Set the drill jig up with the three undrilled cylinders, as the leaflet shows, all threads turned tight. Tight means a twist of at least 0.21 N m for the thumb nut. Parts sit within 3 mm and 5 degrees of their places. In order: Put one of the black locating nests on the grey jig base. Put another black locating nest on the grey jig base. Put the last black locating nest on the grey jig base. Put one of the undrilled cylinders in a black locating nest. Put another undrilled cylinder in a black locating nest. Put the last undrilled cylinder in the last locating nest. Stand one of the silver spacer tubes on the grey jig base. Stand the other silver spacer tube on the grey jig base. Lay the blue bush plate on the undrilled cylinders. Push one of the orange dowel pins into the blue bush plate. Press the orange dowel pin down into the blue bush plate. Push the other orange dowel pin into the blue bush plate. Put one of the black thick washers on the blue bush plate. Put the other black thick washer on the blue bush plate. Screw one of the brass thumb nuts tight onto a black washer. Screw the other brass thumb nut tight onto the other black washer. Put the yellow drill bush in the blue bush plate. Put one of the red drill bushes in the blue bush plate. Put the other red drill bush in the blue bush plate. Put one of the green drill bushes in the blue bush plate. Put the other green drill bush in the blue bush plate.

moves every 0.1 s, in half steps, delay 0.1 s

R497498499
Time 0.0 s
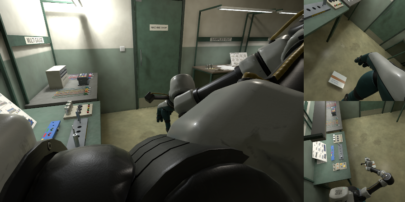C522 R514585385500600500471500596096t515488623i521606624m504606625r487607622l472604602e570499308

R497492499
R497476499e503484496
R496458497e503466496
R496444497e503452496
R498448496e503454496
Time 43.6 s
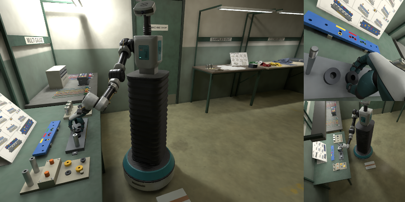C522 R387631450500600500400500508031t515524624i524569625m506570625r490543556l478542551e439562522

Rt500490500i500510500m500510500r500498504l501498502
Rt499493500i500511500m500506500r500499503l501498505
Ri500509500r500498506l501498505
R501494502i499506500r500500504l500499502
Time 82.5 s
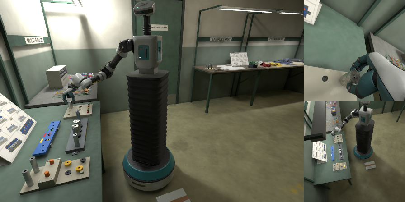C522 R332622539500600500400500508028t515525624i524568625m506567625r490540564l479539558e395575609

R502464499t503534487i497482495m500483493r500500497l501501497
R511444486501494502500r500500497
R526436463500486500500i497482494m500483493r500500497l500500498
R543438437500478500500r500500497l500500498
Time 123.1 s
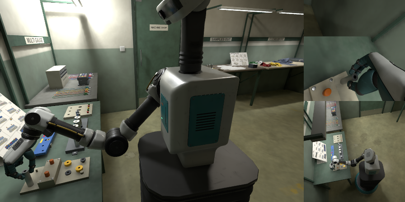C522 R380620357500600500443500418014t515530625i524559626m506559627r490540566l478539559e464602382

Rt500505498i500499499m500496498
Rt501513497i499497498m500493497r500500499l501500499
Rt501514497r500500497l501500497
R502486499t501514497i499496499m499493498
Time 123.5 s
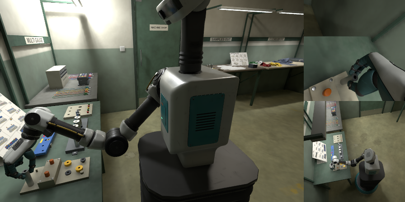C522 R380620357500600500443500418013t515531624i524558625m507559625r490540566l479539559e464602382

R502466499t501514496i499495498m499492497r500500497l501500497
R505446511500504500500i499494498m499491496r500500497
R511434532500510500500t501514496i499493498m500490496r500500497l500500498
R517436561499518503500t501515496r500500497l500500498
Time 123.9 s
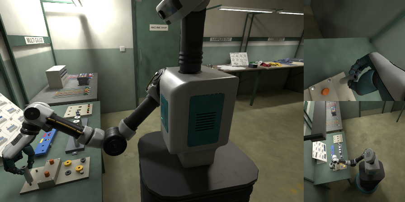C522 R380614359500600500442500419011t515532624i524558625m506559626r490540561l479539555e462601382

R522442585499524503500t501517494i498492497m500489495r500500497l500500498
R524450599499528503500t501518494l500501498
R525454601500528500500r500501498l500501498
R525456601500528500500
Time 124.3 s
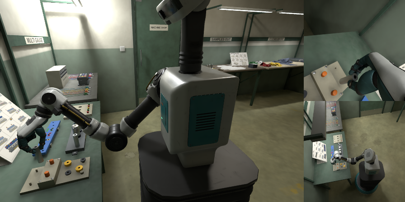C522 R383604373498600499431499428011t515532624i524557625m507559626r491540558l479540553e462603391

R526454603500530500500r499501499l500501499
R527456600498528501500
R526452603499528503500
R526454603498528501500r500502499
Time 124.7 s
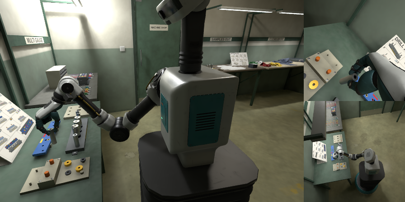C522 R388595396498600499417497445011t515532624i524558625m507559626r490541557l478541551e462605410

R526454603498530501500
R526458599498528501500
R525462592501526502500
R520478573500520500500
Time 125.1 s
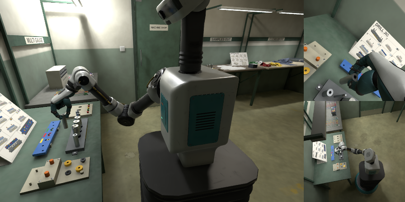C522 R393588417496600499408496462011t515532624i524558625m507559626r490542556l478541551e467600438

R513504540500512500500
R505518515
R502512499500502500500
Rt502518494i499493498m498488494
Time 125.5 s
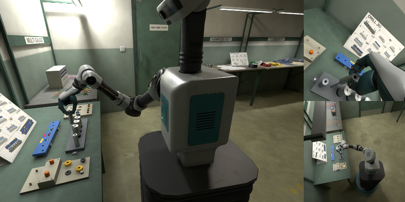C522 R395589425496600499405496469011t515532624i524558625m507559626r490542556l478541551e475594454

hold
R502496499
hold
hold
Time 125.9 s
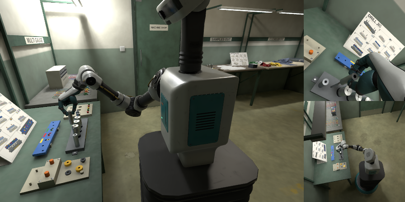C522 R395589425496600499405496470010t516533624i524558626m505557625r490542556l478541551e475594454

R501500497
R501506497t501517495i498492497m501491496
R502508499
R502508499502500499500
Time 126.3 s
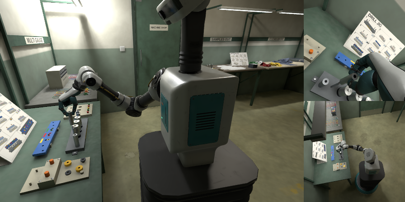C522 R395590425496600499405496470010t516533624i524558626m506557625r490542556l478541551e476595454

R502506499
R503506496
R503506496
R501496497
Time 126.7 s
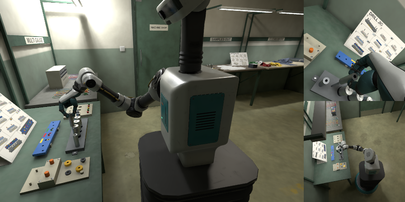C522 R395592425497600499405497470010t516532625i524558625m507557626r490542556l478541551e477596453

R502494499
hold
hold
hold
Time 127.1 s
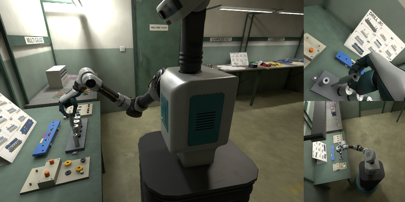C522 R395592425497600499405497470010t516532625i524558625m507557626r490542556l478541551e477596454

hold
hold
R503496496503500501500
R502496495505500502500
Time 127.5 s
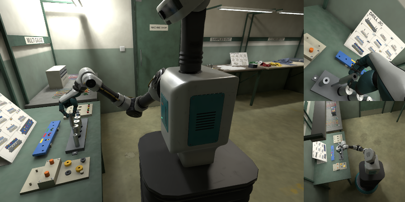C522 R395592425497600500405497470010t516532625i524558625m507557626r490542556l478541551e477596454

R502496495507500501500
R502498495505500502500
R503502496
R503504496
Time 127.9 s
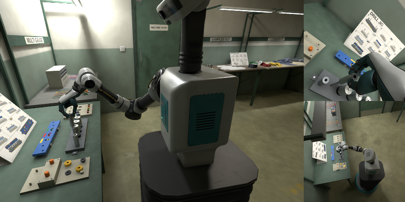C522 R395592425496600503405497469010t516532625i524558625m507557626r490542556l478541551e475598450

R501506497
R498506496
R498508496
R497506495
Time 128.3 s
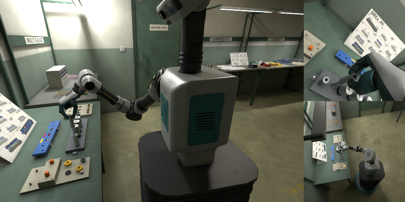C522 R395594425496600503405497469010t516532625i524558625m507557626r490542556l478541551e476599450

R498506496
R499506498m499490494
R501508497
R501508497
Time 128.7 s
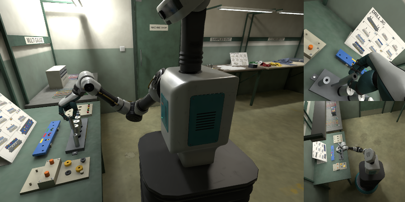C522 R394596425496600503405497469010t516532625i524558625m507557625r490542556l478541551e477600449

R501506497
hold
hold
hold
R504504498
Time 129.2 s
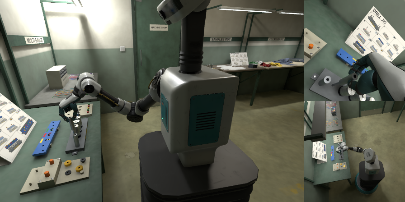C522 R394598425496600503405497469010t516532625i524558625m506557625r490542556l478541551e478601448

R506514499
R506526499
R504532498
R504540498
